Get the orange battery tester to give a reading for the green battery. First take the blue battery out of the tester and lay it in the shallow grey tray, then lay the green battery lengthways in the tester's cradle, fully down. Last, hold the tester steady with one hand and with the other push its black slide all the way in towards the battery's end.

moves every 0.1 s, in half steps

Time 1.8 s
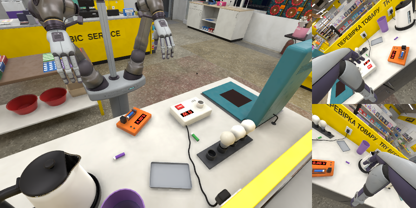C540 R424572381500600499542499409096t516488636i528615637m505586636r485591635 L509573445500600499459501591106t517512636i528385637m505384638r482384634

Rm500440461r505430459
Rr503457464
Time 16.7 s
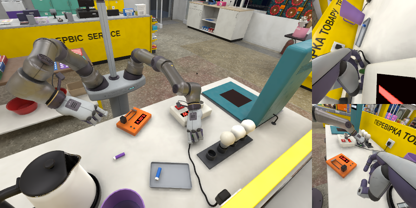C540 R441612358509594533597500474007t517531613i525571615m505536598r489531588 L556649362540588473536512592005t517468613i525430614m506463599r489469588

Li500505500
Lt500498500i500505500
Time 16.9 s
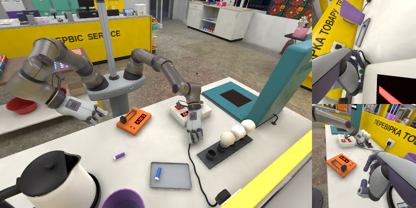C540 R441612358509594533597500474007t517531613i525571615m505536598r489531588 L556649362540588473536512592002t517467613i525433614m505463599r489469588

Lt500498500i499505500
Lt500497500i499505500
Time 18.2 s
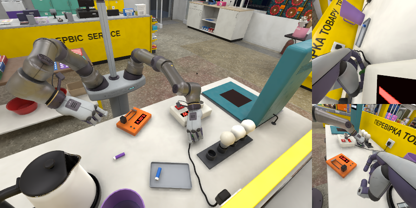C540 R441612358509594533597500474007t517531613i525571615m505536598r489531588 L556649362540588473536512592000t518464612i524437614m505467589r489471578

L500494500
L500486500
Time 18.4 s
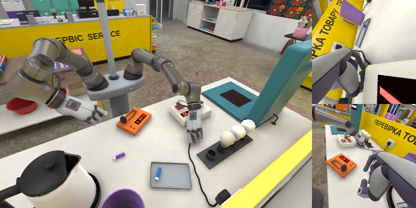C540 R441612358509594533597500474007t517531613i525571615m505536598r489531588 L556649362540588473536512592000t518464612i524437614m505467589r489471578

L500476503
L496458510
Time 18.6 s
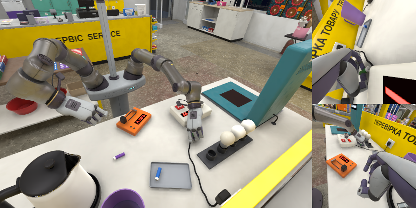C540 R441612358509594533597500474007t517531613i525571615m506536598r489531588 L555647362540588473536512592000t518464612i524437614m505467589r489471578

L489440520500502500500
L475426529500508500500
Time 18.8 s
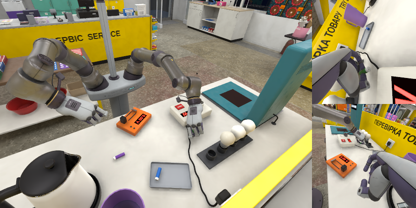C540 R441612358509594533597500474007t517531613i525571615m506536598r489531588 L554640364540587472537512592000t518464612i524437614m506467589r489471578

L461424535501514501500
L448440533501524501500
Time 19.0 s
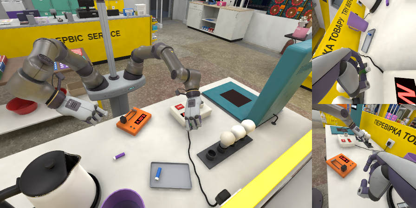C540 R441612358509594533597500474007t517531613i525571615m506536598r489531588 L550632367538587470541512590000t518464612i524437614m505467589r489471578

L441470526501532501500
L438488521501536501500t499498500i500503498
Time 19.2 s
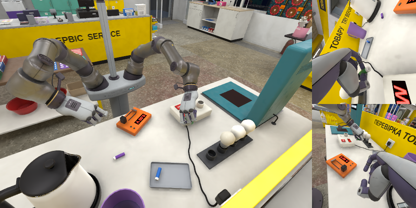C540 R441612358509594533597500474007t517531613i525571615m506536598r489531588 L544628370535588466552512585000t518464612i524437614m506467589r489471578

L435496518500536500500m500500498r500500499
L437500517499538501500i500504498m500500497r500500497
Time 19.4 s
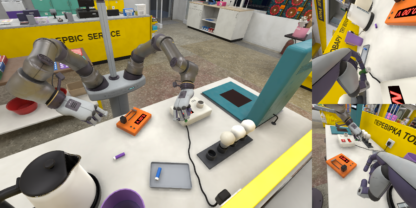C540 R441612358509594533597500474007t517531613i525571615m506536598r489531588 L537627372531587462562512577000t517463613i524437614m506467588r489471578

L437500517500538503500t500498499m500501496r500500496
L439500517501536501500i500504498m500501496r500501496
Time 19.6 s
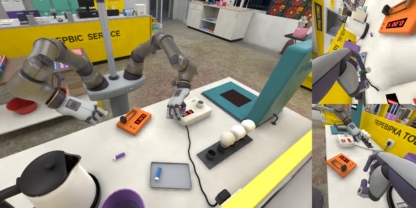C540 R441612358509594533597500474007t517531613i525571615m505536598r489531588 L530627374525587458572512568000t517463613i524438614m505467586r489471576

L438500515501538501500t500498498
L439500517501538501500m500500498r500500498
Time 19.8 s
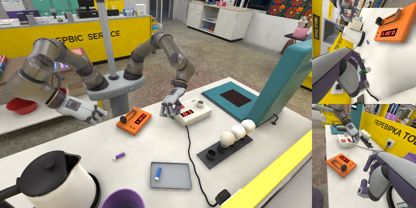C540 R441612358509594533597500474007t517531613i525571615m506536598r489531588 L523627376519587455581512557000t517463613i524438614m506468584r489472574

L439500517501536501500
L439500517501536501500
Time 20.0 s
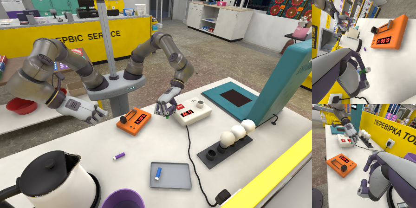C540 R441612358509594533597500474007t517531613i525571615m505536598r489531588 L516627378513588453588512546000t517463613i524438614m505468583r489471573

L439500517501538501500
L438500515500538503500
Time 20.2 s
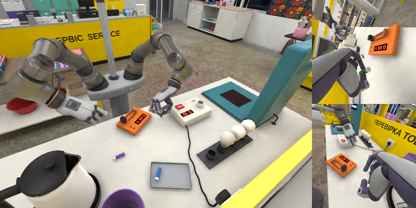C540 R441612358509594533597500474007t517531613i525571615m505536598r489531588 L509627379506588452594512533000t517463613i524438614m505468583r489471573

L439500514500536503500
L441500515501536501500
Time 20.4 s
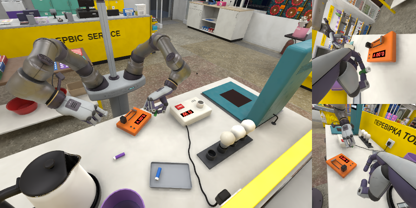C540 R441612358509594533597500474007t517531613i525571615m505536598r489531588 L502627381499588452597512520000t517463613i524438614m505468583r489471573

L438500515500536500500
L434500517500536500500t499499499i500503498m500500501r500500502
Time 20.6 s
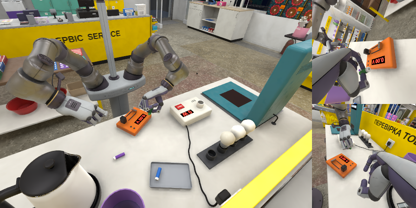C540 R441612358509594533597500474007t517531613i525571615m505536598r489531588 L495627383492588452599512506000t517463613i524438614m506468583r489471573

L431502517501536501500m500500503r500500503
L427504518501536501500m500500504r500500504
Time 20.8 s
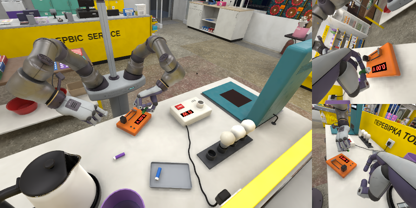C540 R441612358509594533597500474007t517531613i525571615m506536598r489531588 L487627385486588454599512493000t517463613i524438614m506468584r489471574

L425504520500536500500m500499504r500500503
L427504518500534500500
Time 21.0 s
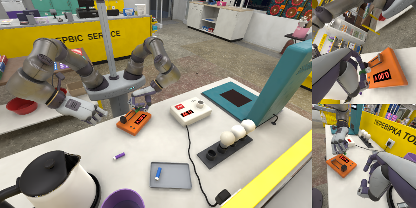C540 R441612358509594533597500474007t517531613i525571615m506536598r489531588 L479628387480588456597512479000t517463613i524438614m506467586r489471576

L432506515501528501500
L455512509501520501500
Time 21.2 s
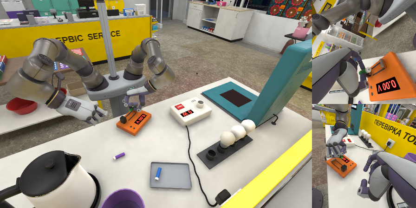C540 R441612358509594533597500474007t517531613i525571615m506536598r489531588 L471628389475588459594512469000t517463613i524438614m506467587r489471577

L477520503500510500500
L492514500500504500500
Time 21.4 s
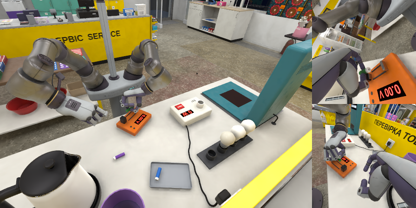C540 R441612358509594533597500474007t517531613i525571615m506536598r489531588 L469630389473588460593512465000t517463613i524438614m505467588r489471577

hold
hold
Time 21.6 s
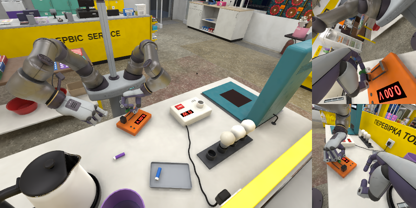C540 R441612358509594533597500474007t517531613i525571615m506536598r489531588 L468631390473588460592512464000t517463613i524438614m505467588r489471577

hold
L500508500500492500500
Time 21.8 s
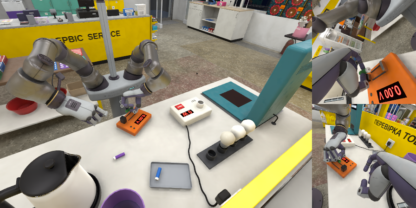C540 R441612358509594533597500474007t517531613i525571615m506536598r489531588 L468631390473588460592512464000t517463613i524438614m505467588r489471577

L499516501500484500500
L497524503500476500500
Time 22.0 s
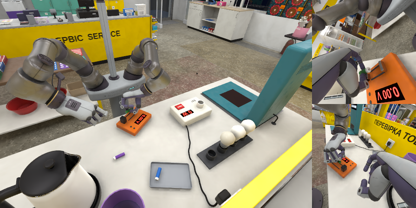C540 R441612358509594533597500474007t517531613i525571615m505536598r489531588 L468633390475588459594512469000t517463613i524438614m505467588r489471577

L496530501500472500500
L497532503500476500500
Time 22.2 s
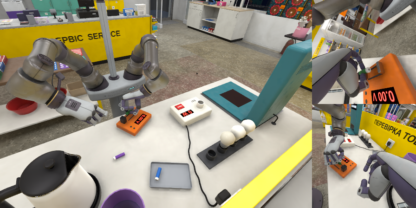C540 R441612358509594533597500474007t517531613i525571615m505536598r489531588 L468636390480588457597512479000t517463613i524438614m506467588r489471577

L497530503500480500500
L499526501500488500500
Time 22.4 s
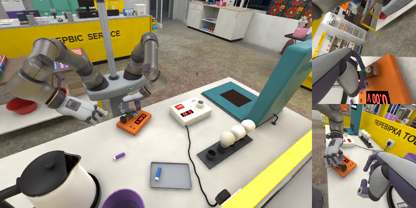C540 R441612358509594533597500474007t517531613i525571615m505536598r489531588 L468639390483588455598513487000t517463613i524438614m506467588r489471577

L500520500
L500512500
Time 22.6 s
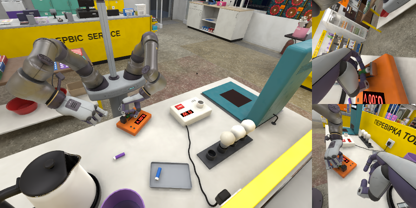C540 R441612358509594533597500474007t517531613i525571615m505536598r489531588 L468641390484588455599513489000t516463613i524438613m505467588r489471577

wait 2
L499508501i500501500
Lt501500500i500500501
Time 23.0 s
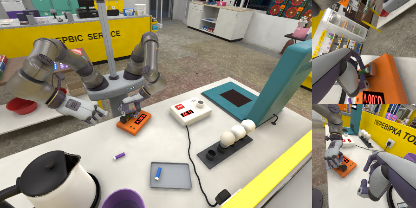C540 R441612358509594533597500474007t517531613i525571615m506536598r489531588 L468641390484588455599513489000t516463613i524438613m506467588r489471577

Lt500501500i500499500
Lt500502501i500498500
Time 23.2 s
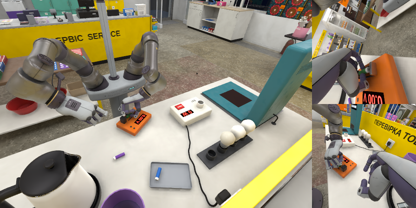C540 R441612358509594533597500474007t517531613i525571615m506536598r489531588 L468641390484588455599513489000t516463613i524438613m505467588r489471577

Lt500503500i500497500
Lt500504501i500496501
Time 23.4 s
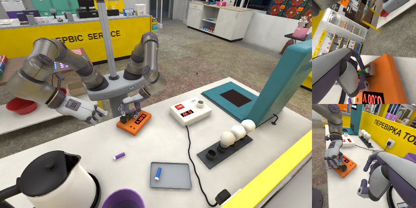C540 R441612358509594533597500474007t517531613i525571615m506536598r489531588 L468641390484588455599513489000t516464612i524437612m505467588r489471577

Lt501506501i501492502m500499504r500500504
Lt502507501i501491502m500498507r500499507
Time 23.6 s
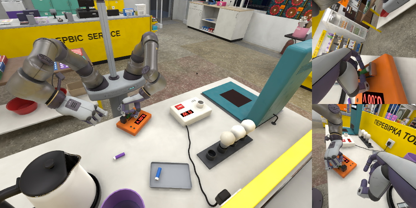C540 R441612358509594533597500474007t517531613i525571615m506536598r489531588 L468641390484588455599513489000t515467612i525433612m505466589r489471579

Li501491503m500498508r500499508
Lt503505502i500497501m500498507r500498507
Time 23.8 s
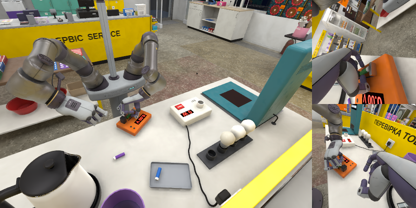C540 R441612358509594533597500474007t517531613i525571615m505536598r489531588 L467642390484588455599512489006t516468611i525427614m505465595r489471584

L501496499t503504502i500501501
L501480499500500500500i500503500
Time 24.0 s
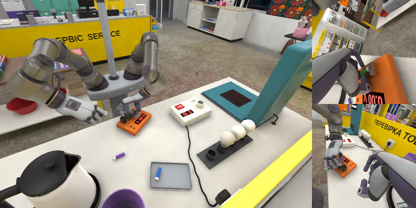C540 R441612358509594533597500474007t517531613i525571615m505536598r489531588 L468641390484588455599512489008t518471613i525428614m506464597r489469587

L500460497t502502501r500500501
L500444492t500497500m500500501r500500501
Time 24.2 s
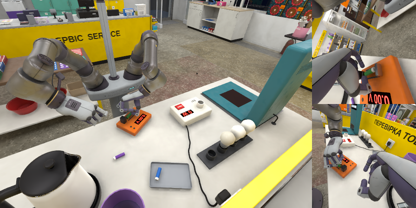C540 R441612358509594533597500474007t517531613i525571615m505536598r489531588 L468636389484588455599512489009t519472613i525430614m506464598r489469588

L500446486t499496500
L498454487
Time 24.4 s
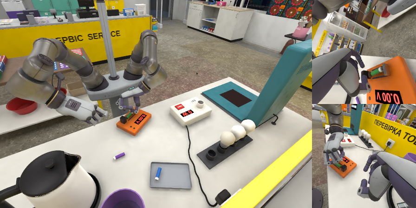C540 R441612358509594533597500474007t517531613i525571615m505536598r489531588 L468630388484588455599512489006t518469613i525430614m506464598r489469588

L500470492
L500486497
